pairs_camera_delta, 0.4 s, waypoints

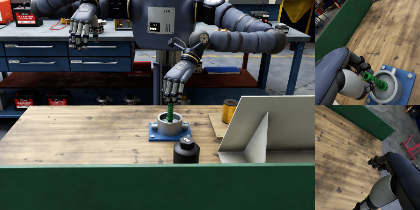R -243 -223 1064, -1 90 43, -21 42 -88, 96, tips 15 -12 123, 21 106 124, 4 106 125, -13 107 122, -28 104 102. L 46 -20 1012, -11 92 38, 63 -24 74, 11, tips 15 -34 124, 22 -60 126, 4 -60 125, -13 -55 122, -28 -57 109. Camera 551, 1 -90 -43

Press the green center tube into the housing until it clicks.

R: position x=+0 y=+0 z=+0 | L: position x=+0 y=+10 z=+5 grip=-11 thumb thumb_x=+2 thumb_y=-18 thumb_z=-6 index index_x=-1 index_y=+13 index_z=-4 middle middle_x=+0 middle_y=+6 middle_z=-2 ring ring_x=+0 ring_y=+0 ring_z=+0 little little_x=+0 little_y=+0 little_z=+0
